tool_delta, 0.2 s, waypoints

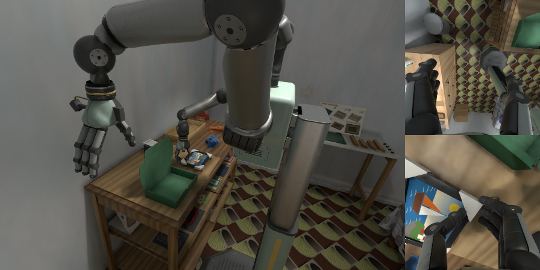R -89 738 1148, 1 100 -3, -98 1 -20, 22, tips 0 -21 145, 23 21 147, 0 19 147, -23 18 146. L -217 276 439, 0 100 0, 40 0 92, 126, tips 0 76 145, 23 -74 147, 0 -74 147, -23 -74 147. Base. Camera 798, 3 43 90, 100 -6 0

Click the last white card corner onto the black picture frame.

R501499501500500500496t500502499i500499500m500498500r500500500 L500500500 B500500500
